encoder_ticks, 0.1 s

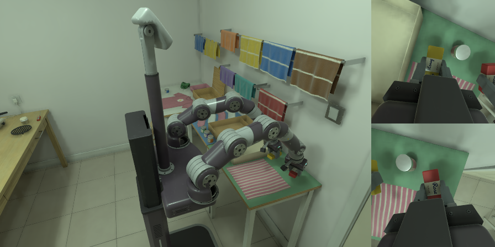R joints -7 55 15 66 14 25 -29, 635 -96 69, 32 14 -94, 41 -91 0, 35. L joints -16 56 11 70 -21 27 44, 619 66 71, 33 7 -94, 20 -98 0, 35. Torso joints 693. Base. Camera -153 -785 927, 23 83 -50, 95 -29 -6
1968,2672,2223,2794,2209,2333,1718,35,1866,2685,2171,2846,1812,2351,2554,35,693,0,0,2048

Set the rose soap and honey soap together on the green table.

1976,2628,2252,2831,2268,2323,1602,30,1872,2636,2184,2909,1850,2306,2435,31,693,0,0,2048
